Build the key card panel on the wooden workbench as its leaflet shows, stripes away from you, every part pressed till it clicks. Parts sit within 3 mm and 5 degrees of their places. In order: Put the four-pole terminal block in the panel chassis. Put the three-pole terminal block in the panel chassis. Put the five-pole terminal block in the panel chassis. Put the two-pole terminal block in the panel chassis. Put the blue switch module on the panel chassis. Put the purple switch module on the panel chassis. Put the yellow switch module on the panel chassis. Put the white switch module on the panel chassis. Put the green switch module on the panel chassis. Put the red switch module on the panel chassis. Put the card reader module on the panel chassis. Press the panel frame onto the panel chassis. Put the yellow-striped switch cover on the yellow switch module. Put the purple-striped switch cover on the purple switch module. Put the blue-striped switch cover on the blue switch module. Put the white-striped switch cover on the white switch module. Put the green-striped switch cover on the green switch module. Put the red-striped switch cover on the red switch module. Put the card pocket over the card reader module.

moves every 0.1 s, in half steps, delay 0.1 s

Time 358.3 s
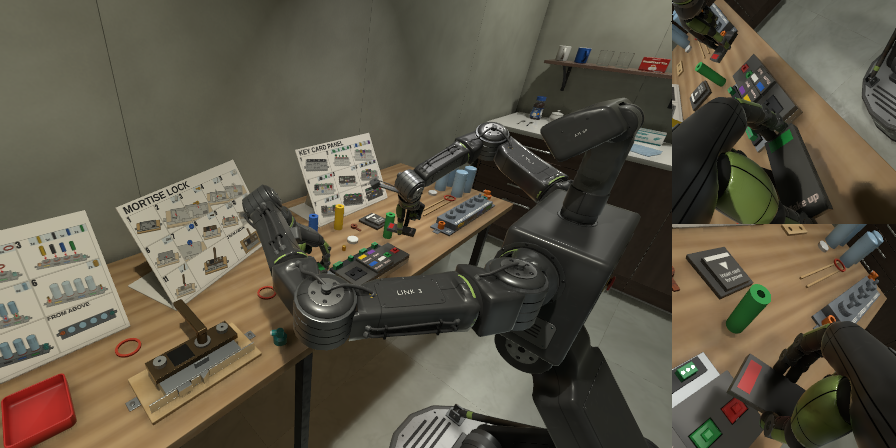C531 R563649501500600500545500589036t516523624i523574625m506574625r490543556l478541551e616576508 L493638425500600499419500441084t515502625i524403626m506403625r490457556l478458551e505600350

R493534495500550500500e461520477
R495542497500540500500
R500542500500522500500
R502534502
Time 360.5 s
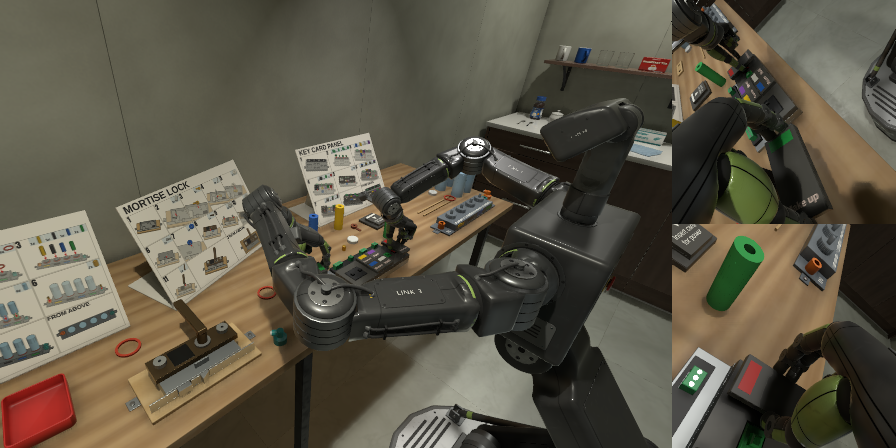C531 R560664501501600500570499571036t515523624i523574625m506574625r490543556l478541551e608586504 L493638425500600499419500441084t515502625i524403626m506403625r490457556l478458551e505600350

R504508499
R504510499502500502500
R504510499
R504510499503500504500
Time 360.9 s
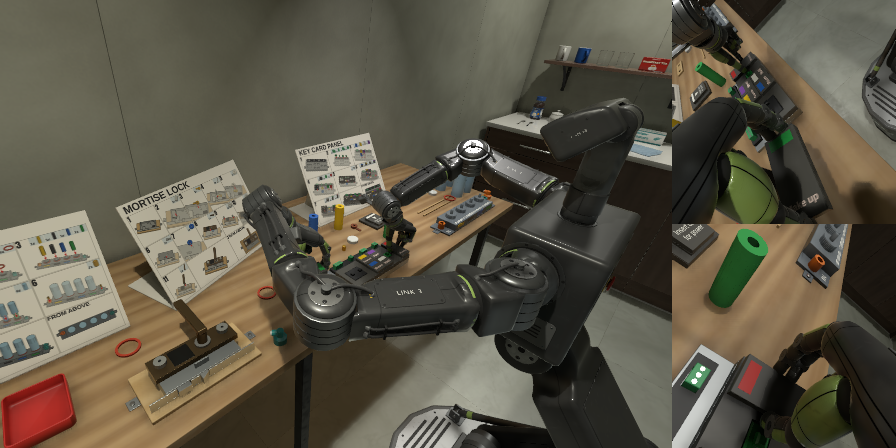C531 R560666501500600501570499571036t515523624i523574625m506574625r490543556l478541551e607587504 L493638425500600499419500441084t515502625i524403626m506403625r490457556l478458551e505600350

R504512499
R504516499500500502500
R504520499500500502500 Lt501477501i499512501
R504522499502500502500
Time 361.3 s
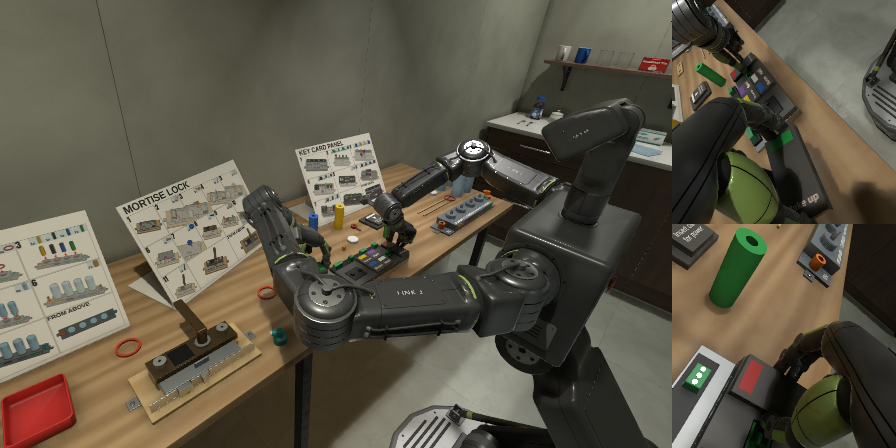C531 R560667501498600503570499571035t515523624i523574625m506574624r490543556l478541551e607587505 L493638425500600500419500441084t515502625i524403626m506403625r490457556l478458551e505600350

R504528499500500502500
R502500502
hold
hold
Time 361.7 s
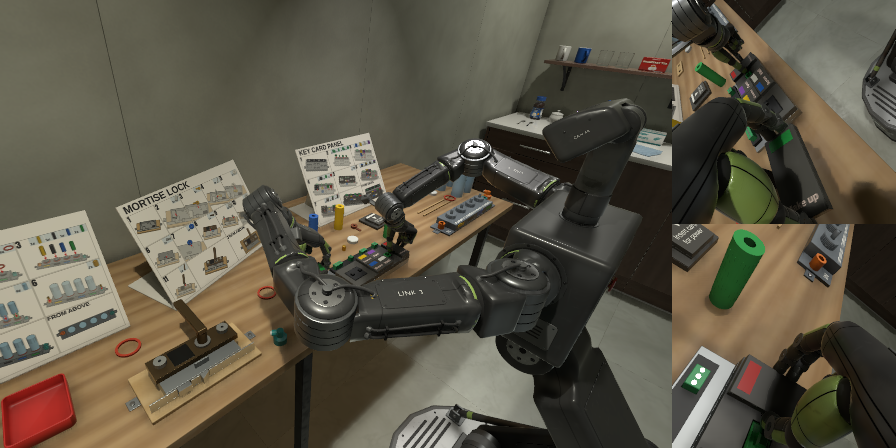C531 R560667501497600503570500571036t515523624i523573625m506573624r490543556l478541551e608587505 L493639425500600499419500441084t515502625i524404626m506403625r490457556l478458551e505600351

R502500500
hold
R502502500500500500500
R502500500
R502496500
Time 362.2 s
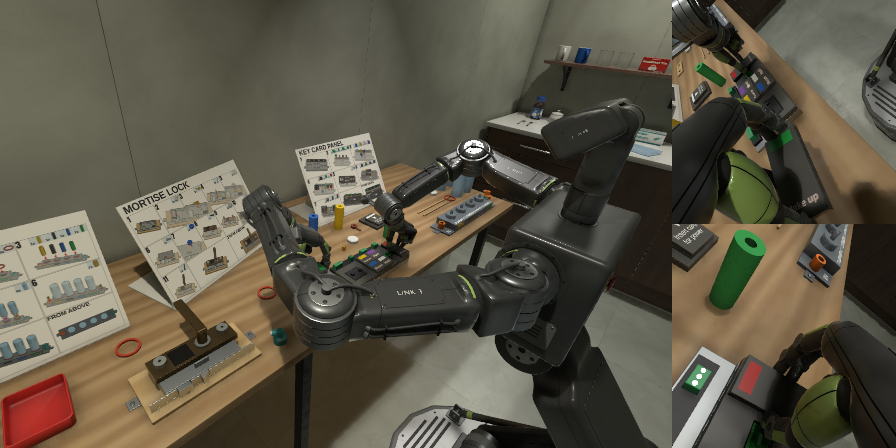C531 R560667501498600504571499571036t515523624i523573625m506574624r490543556l478541551e608587505 L493638425500600500419500441084t515502625i524404626m506403625r490457556l478458551e505600350

R502494500
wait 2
Rt501513498i500493499m500494499
Rt500503500i500498500m500498500
Rt500498500i500501500m500501500
Rt500497500i500503500m500503500
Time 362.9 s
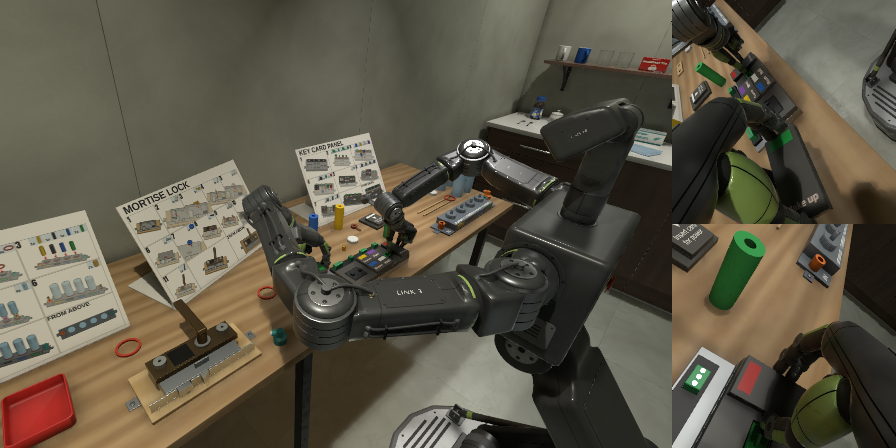C531 R560666501498600504571499571038t515521624i523575626m506575625r490543556l478541551e608587505 L493638425500600499419500441084t515502625i524404626m506403625r490457556l478458551e505600350

R502498500t500497500i500504500m500503500
hold
Rt500497500i500501500r500498504l500499502
Rt500497500r500499503l500498505
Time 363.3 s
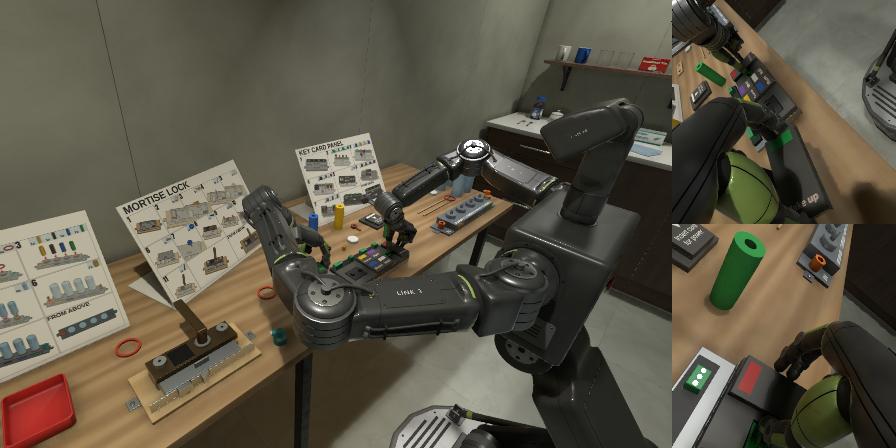C531 R560666501498600504571499571044t515519624i523578626m506578625r490542557l478541552e608587505 L493638425500600499419500441084t515502625i524404626m506403625r490457556l478458551e505600350

R504494499r500499503 L507498505500496500500
R502478500t500497500r500500502 L520500518500486500500
R506460501500496500500 L536504536500474500500
R520450506500486500500r500500502l501500502 L552508553500460500500
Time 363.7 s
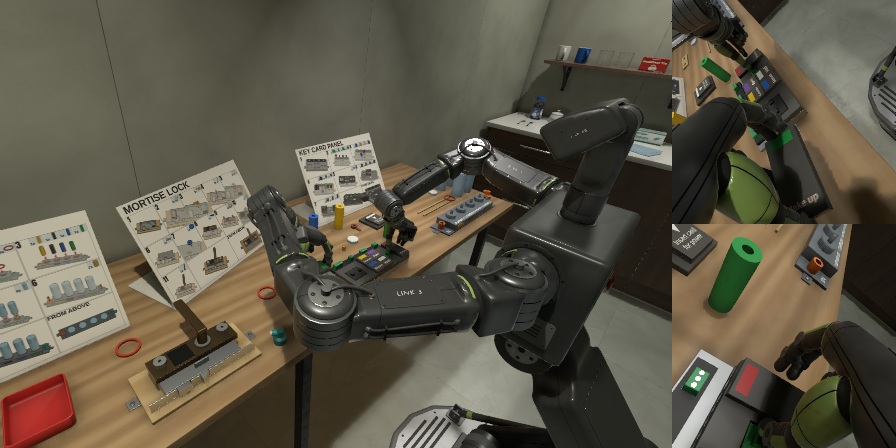C531 R560662501498600504570499572047t514516624i523578626m506578625r490542560l478539556e609584505 L496639430501600499426500433084t515502625i524404626m506403625r490457556l478458551e505600350

R537450511500472500500r500500502 L563510567500450502500
R555458518498456500500 L568510574500446502500e497494507
R568466523498444498500r500500502l500500502 L570510576502444500500e496490519
R575470526500440498500 L573512577502444500500e494488530
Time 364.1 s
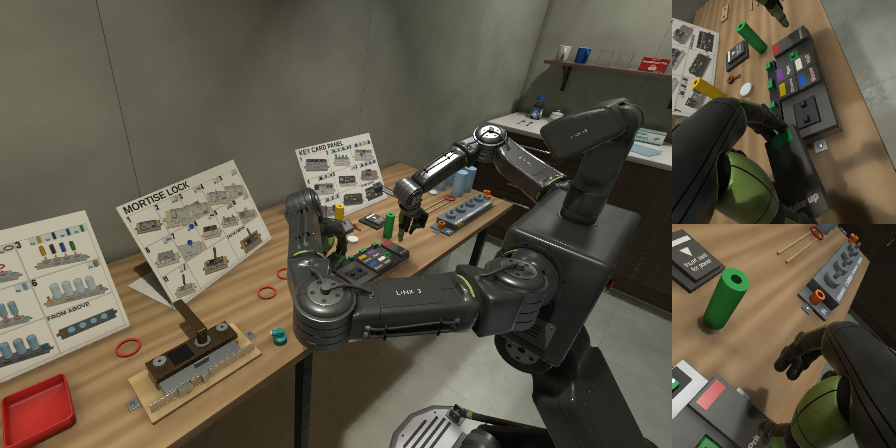C531 R571653505497600502544499590047t515516624i523578626m506578625r490542563l479539558e624575512 L510642445500600499458499409084t515502625i524404626m506403625r490457556l478458551e505599351

R575472526500438498500r500500502 L573512577500444500500e491486549
R574472524498438498500e624476530 L571512577500442502500e491488567
R572474524498438498500r500499501e635486522 L571512577502442502500e494490583
R572474524500438498500r500499501 L570512576502444502500
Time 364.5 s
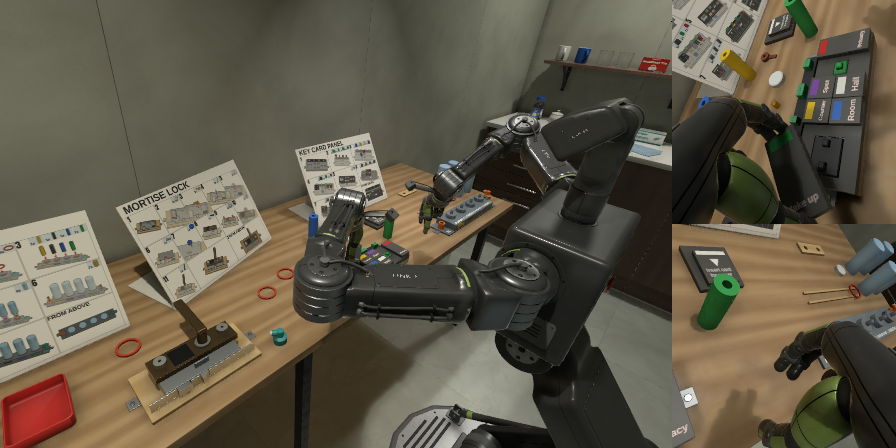C531 R587647510497600500498500600047t515516624i523578626m506578625r490541565l478539559e652570519 L525646462501600499500499400084t515502625i524404626m506403625r490457556l478458551e503596366

R572474522500438498500e663538510 L570514576500444502500
R571474520500438500500r500499501e675562495 L571514577502444502500
R570474523500440500500e669580476 L569516578502442502500
R566476521500444498500e649588462 L568520576500442500500
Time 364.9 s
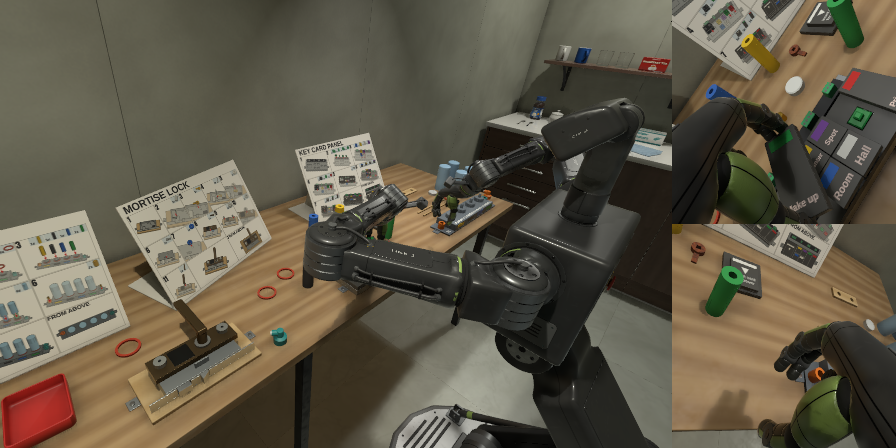C531 R603641516498600499452500588047t515516624i523578626m506578625r490540566l479539559e689582517 L541649479500600500541500409084t515502625i524404626m506403625r490457556l478458551e508596393

R557480517502452498500e611574455 L563524569500446500500
R541484512502464500500 L552534557500454502500
R526488505500474500500 L539540541500466502500
R510492500 L520540520502482500500
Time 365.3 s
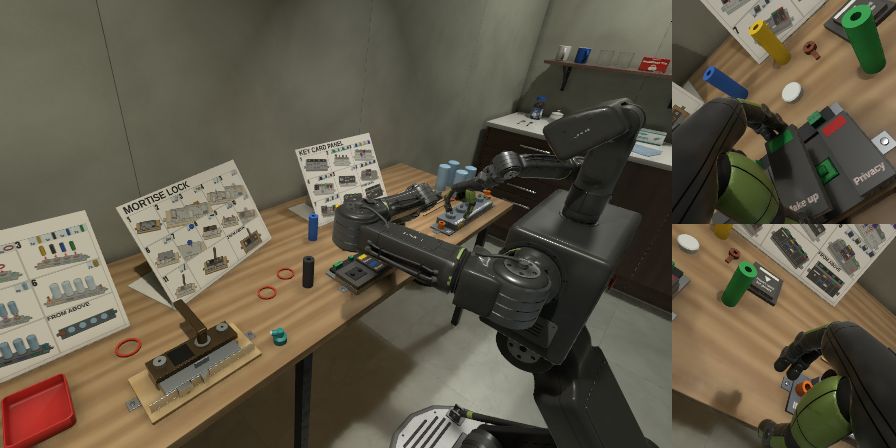C531 R613638519499600499429500571047t515516624i523578626m506578625r490540566l479539559e707595509 L553657493500600499570500429084t515502625i524404626m506403625r490457556l478458551e521601416

R502496498 L505530505
L499516496
hold
L502498498
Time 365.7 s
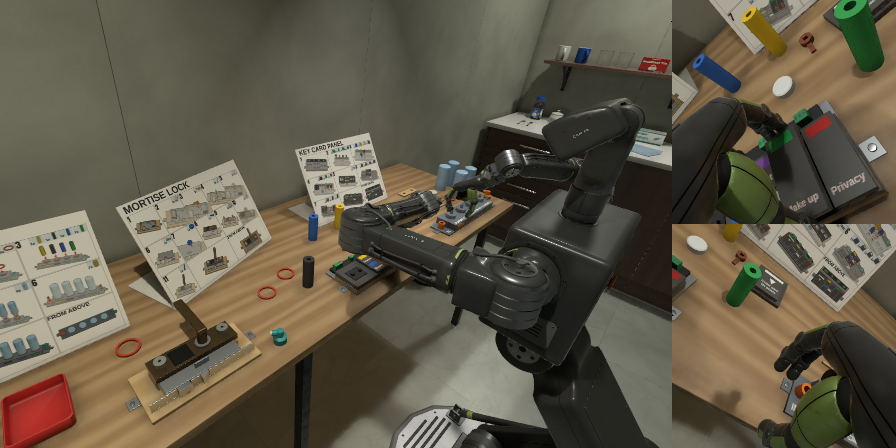C531 R613638519500600499429500570047t515516624i523578626m506578625r490540566l479539559e708595508 L553661494500600500572500430084t515502625i524404626m506403625r490457556l478458551e522604418

hold
L500498498498500500500
L495502497495500505500
L496506499495500507500
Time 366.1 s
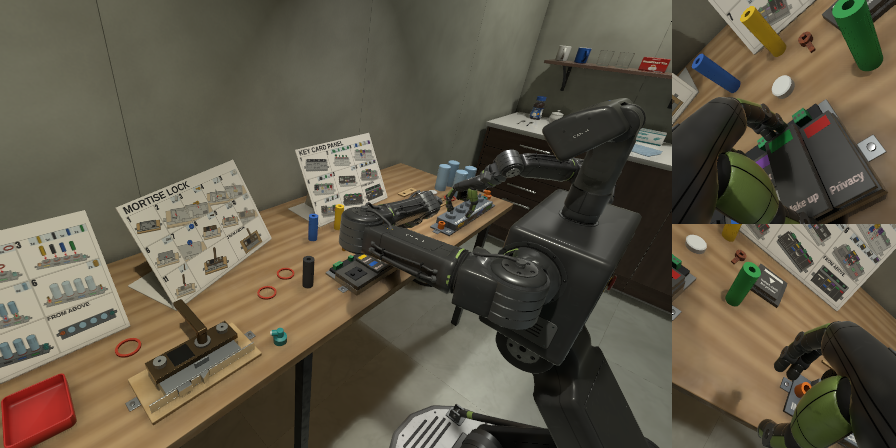C531 R613638519500600499429500570047t515516624i523578626m506578625r490540566l479539559e708595508 L553662494499600498572500430084t515502625i524404626m506403625r490457556l478458551e522604418

L498508498497500505500
L499508496
L499508496
L500508498
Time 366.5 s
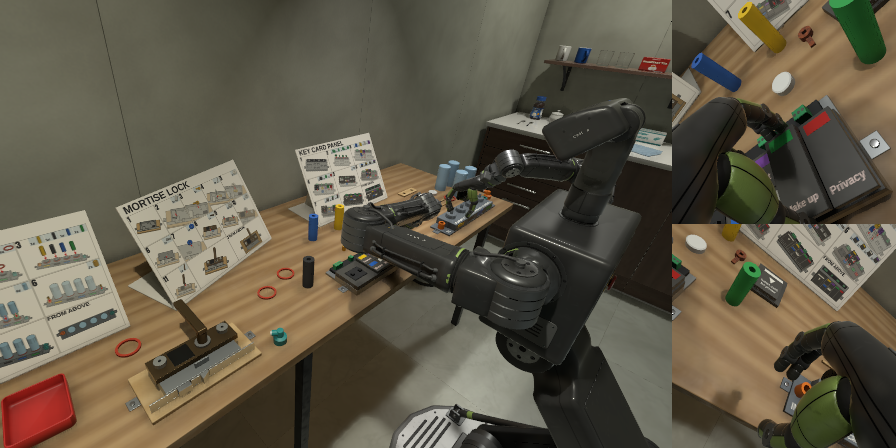C531 R613638519500600499429500570047t515516624i523578626m506578625r490540566l479539559e708595508 L553664494496600497572500430084t515502625i524404626m506403625r490457556l478458551e523605419

L500508498
L502508498
L500498498
hold
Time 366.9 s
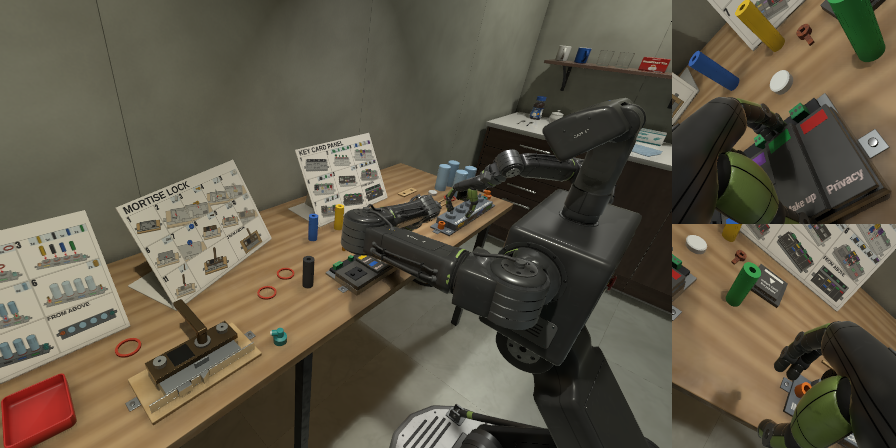C531 R613638519500600499429500570047t515516624i523578626m506578625r490540566l479539559e708595508 L553665494497600497572500430084t514502625i523403626m506403625r490457556l478458551e523605419

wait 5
L502498498
hold
hold
Lt501483501i500509501m500509499
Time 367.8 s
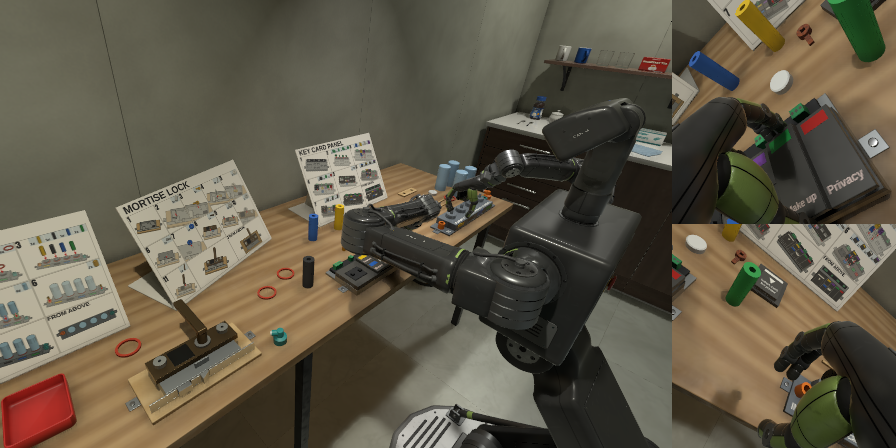C531 R613638519500600499429500570047t515516624i523578626m506578625r490540566l479539559e708595508 L553665494497600497572500430084t514502625i523404626m506403625r490457556l478458551e523605419

Lt500494501i500503501m500503500
Lt500501500i500499500m500499500
Lt500503500i500497500m500497500
Lt500503500i500496500m500496500
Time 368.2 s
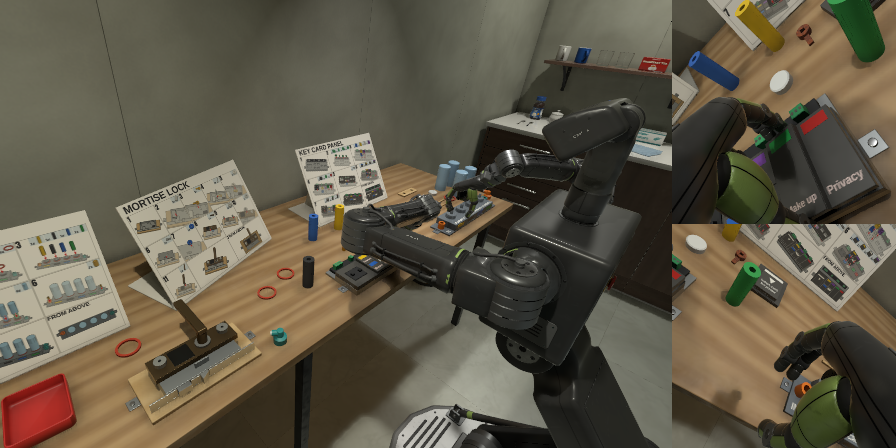C531 R613638519500600499429500570047t515516624i523578626m506578625r490540566l479539559e708595508 L553665494497600497572500430089t514505624i524401625m506401625r490457556l478458551e523605419

hold
Lt500501500m500498500r500502502l501501502
Lt501501500r500503504l500501503
Lr500502507l501502505
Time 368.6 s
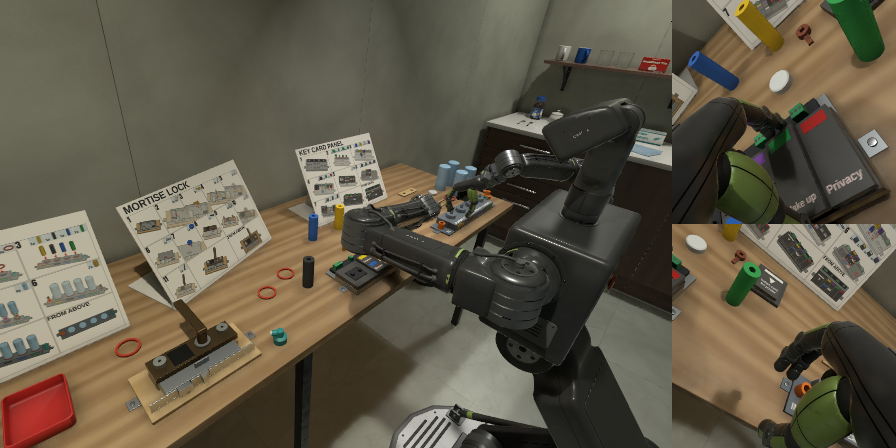C531 R613638519500600499429500570047t515516624i523578626m506578625r490540566l479539559e708595508 L553665494497600497572500430094t514507624i524398626m506398625r490459558l478459553e523605419

Ll500501503
Lr500500503l500500503
Lr500500502l500500502
Lr500500502
Lr500500502l501500501
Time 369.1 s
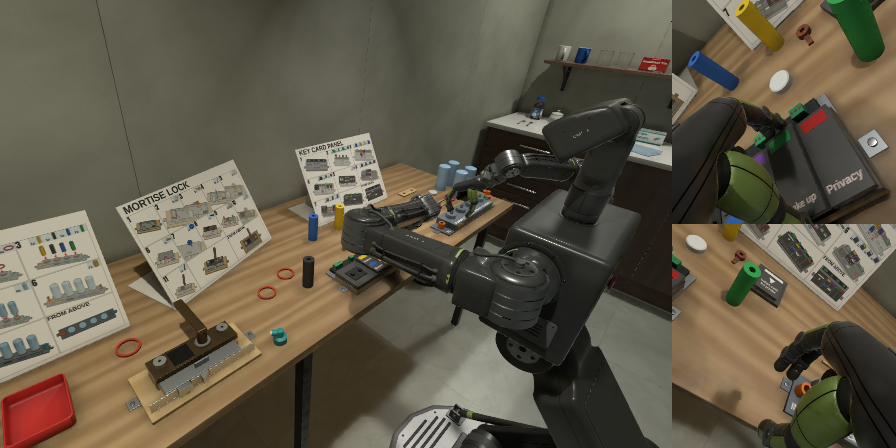C531 R613638519500600499429500570047t515516624i523578626m506578625r490540566l479539559e708595508 L553665494497600497572500430094t515508624i524398626m506398625r490460564l478460558e523605419

Lr500500502l501500501
L499498496t500501500
L497498496l500501501
hold
hold
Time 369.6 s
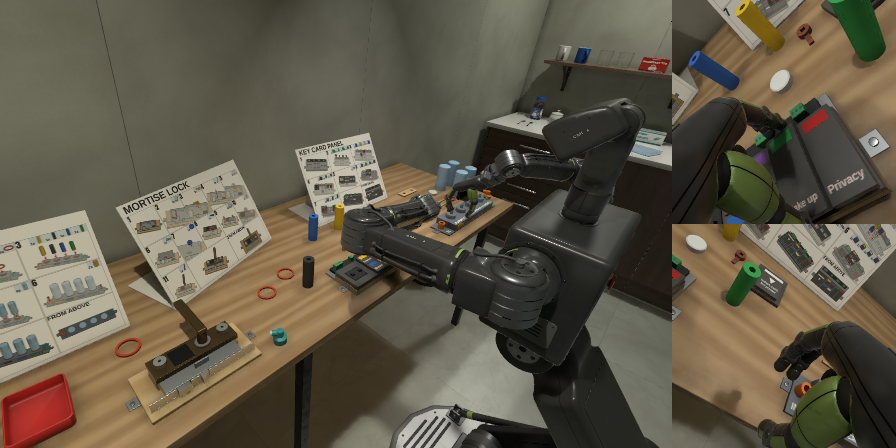C531 R613638519500600499429500570047t515516624i523578626m506578625r490540566l479539559e708595508 L552665494497600497572500430095t515509624i524398626m506398625r490460566l478461559e523605419

hold
L501488496
L501480496
L500478498
L500480498t500493500i500505500m500506500
